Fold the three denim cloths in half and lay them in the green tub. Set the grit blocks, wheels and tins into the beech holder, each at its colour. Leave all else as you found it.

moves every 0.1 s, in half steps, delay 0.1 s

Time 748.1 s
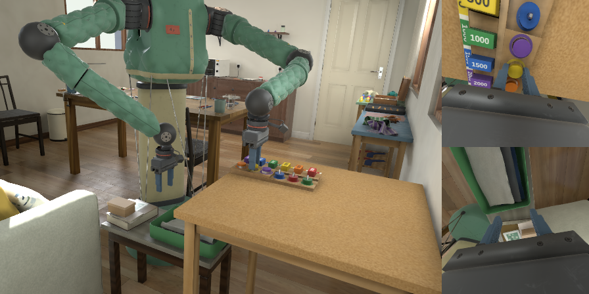C517 R453634543500600500454500411060e356500524 L534594505500600500454500411029e587508617

L501498501
hold
hold
hold
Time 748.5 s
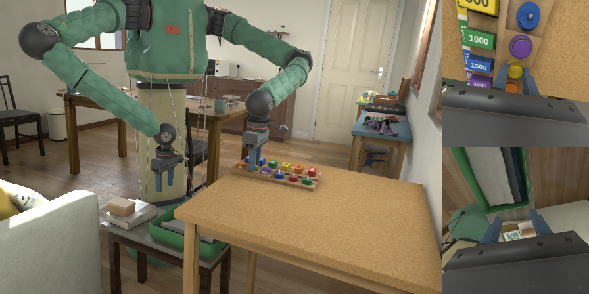C517 R453634543500600500454500411060e356500524 L535595505500600500454500411029e587509617

L500498503499500501510
L500498503499500501508
hold
L500496503
hold
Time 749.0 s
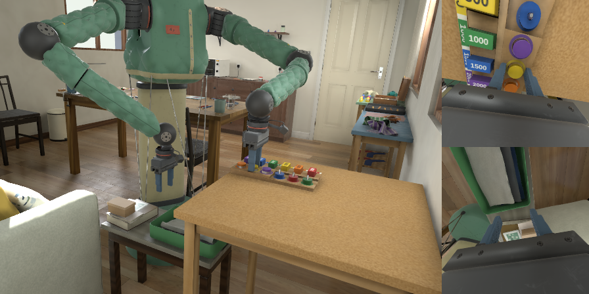C517 R453634543500600500454500411060e356500524 L535595505500600500454500411038e587509617

hold
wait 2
R499494501 L500490503
R497490500 L500482503
R496482496 L501470501
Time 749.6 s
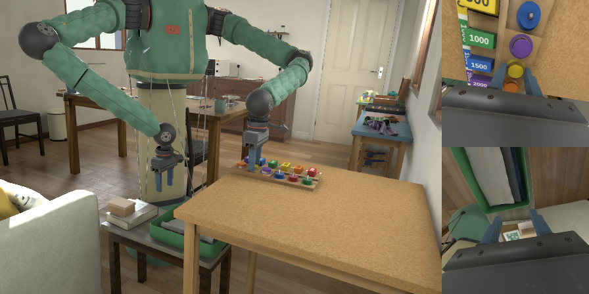C517 R453633543500600500454500411060e356500524 L534594505500600500454500411037e588509617

R491476492 L503460503e497484489
R489468489 L504448507e503476491
R486462486 L507440513
R487456485 L519438524
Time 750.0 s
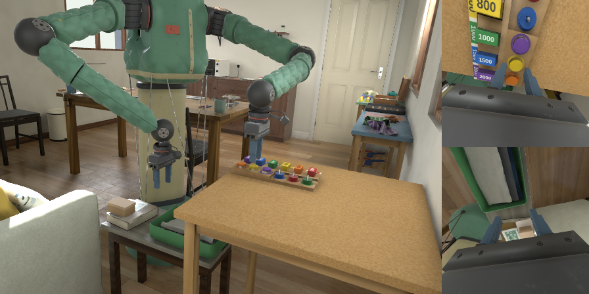C517 R451629541500600500454500411060e353497524 L535586506500600500454500411037e590504617

R486458483500500500506 L531448537500500500508
R486454480e489470497 L541458549
R486452480499500501510e486468497 L548472556501500501513
R484454482e483472500 L551480559
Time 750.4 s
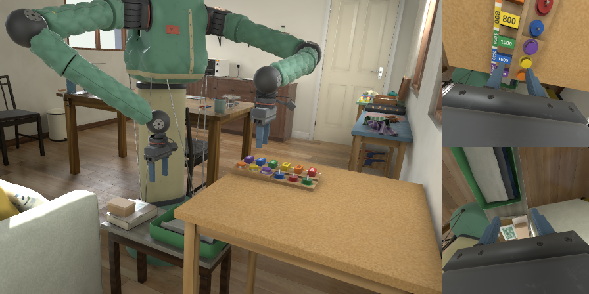C517 R449620537500600500454500411072e348491524 L541576513500600499454499411054e598499624

R482454482500500500507 L550482561500500500511
R484454482 L546482559
R483454480500500500507 L548482559501500499510
R483454480 L553482561e533488546
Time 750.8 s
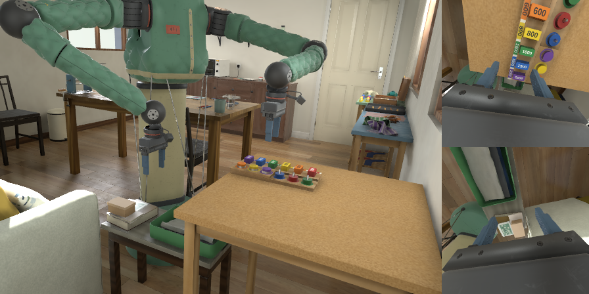C517 R445611532501600500454500411086e341484525 L552573525500600499454499411075e607497636

R483452480500500500508 L551482562501500501511e533486549
R486454483 L550484561
R486452480500500500507 L550482561500500500510
R483452480e489472503 L550482561
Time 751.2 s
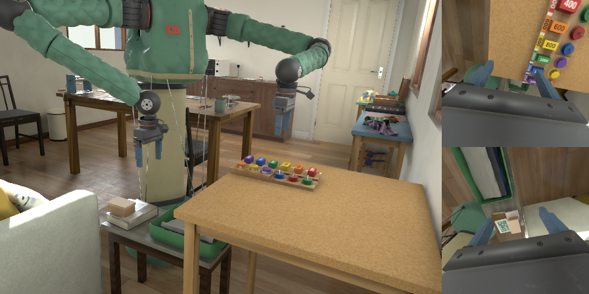C517 R442602528501600500454500411101e335479527 L562570537500600500454500411096e616494649

R483452480500500503507e490472501 L550482561500500500510
R484454482e489478503 L550482558
R484456482e486486506 L550484558
R484458482500500500500e486482506 L547482555
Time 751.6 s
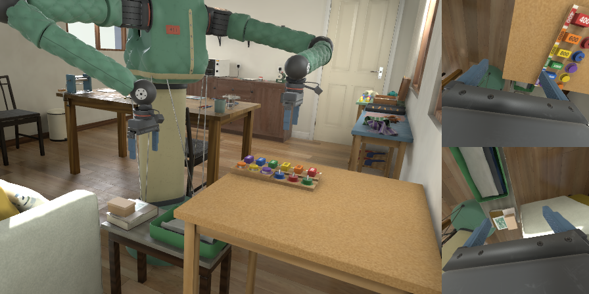C517 R438592523500600500454500411109e330473529 L572567549500600500454500411107e622491662

R486462483 L541484549
R489466489 L533486541
R489474492 L528490534
R493480493 L520492525
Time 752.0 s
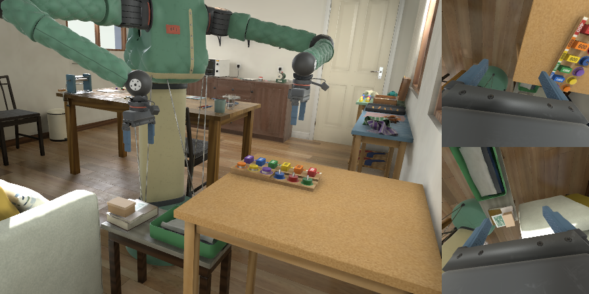C517 R435585520500600500454500411109e325470532 L580564558500600500454500411107e626488674

R496486496 L510494516
R499492499 L506496508
hold
hold
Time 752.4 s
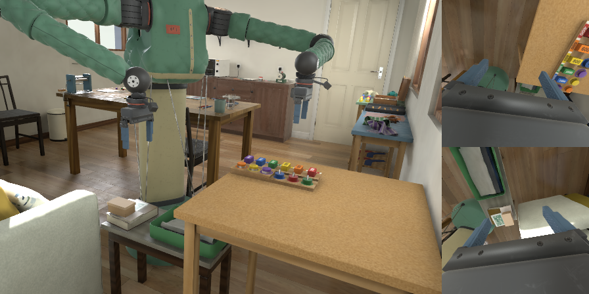C517 R434583519500600500454500411109e323469532 L583563561500600500454500411107e627487678

hold
hold
hold
hold
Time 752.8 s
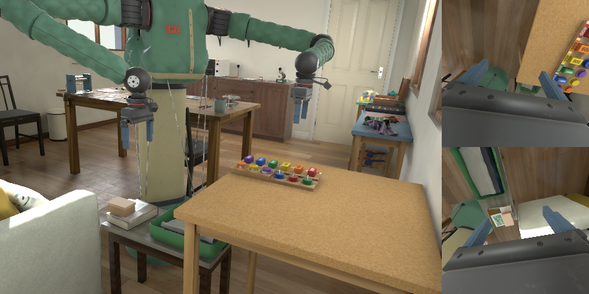C517 R435583519500600500454500411109e323469532 L583563561500600500454500411107e627487678

hold
L500498503
hold
hold
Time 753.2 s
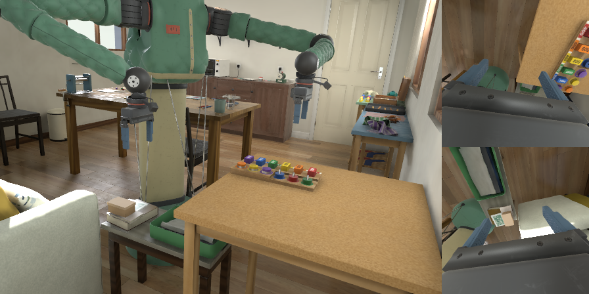C517 R435583519500600500454500411109e323469532 L583563561500600500454500411107e627487678

done
